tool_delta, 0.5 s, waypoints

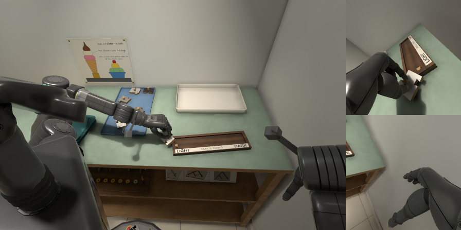R 310 457 217, 0 100 0, 85 0 53, 96, tips 15 -12 123, 21 106 124, 4 106 125, -13 107 122, -28 104 102. L -49 647 545, 37 93 3, -93 37 -3, 2, tips 15 -33 124, 16 -56 126, 6 -44 69, -10 -40 61, -21 -39 55. Base. Camera 693, -2 69 73, 100 3 0

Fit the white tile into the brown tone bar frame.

R500500500 L500496489500500500498t501493498i501507498m500499496r499498498l500499498 B500500500
